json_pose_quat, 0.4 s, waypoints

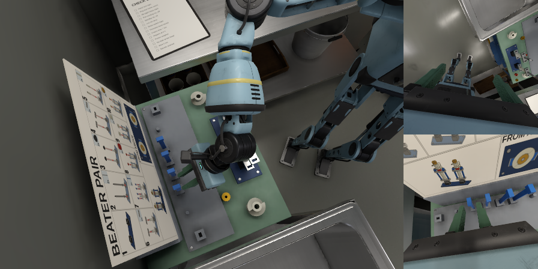R 531 -574 925, 42 -48 -77, -75 -66 0, 26. L 360 -61 1255, 0 0 -100, 0 -100 0, 110. Base. Camera 623 -480 1629, -31 -13 -94, -34 94 -1
{"right": {"position": [0.531, -0.574, 0.925], "rotation": [0.141, 0.856, -0.389, 0.311], "gripper": 0.026}, "left": {"position": [0.360, -0.061, 1.255], "rotation": [0.002, -1.000, 0.001, 0.000], "gripper": 0.110}, "base": [0.000, 0.000, 0.000]}

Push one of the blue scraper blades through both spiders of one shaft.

{"right": {"position": [0.543, -0.587, 0.902], "rotation": [0.146, 0.851, -0.391, 0.319]}}
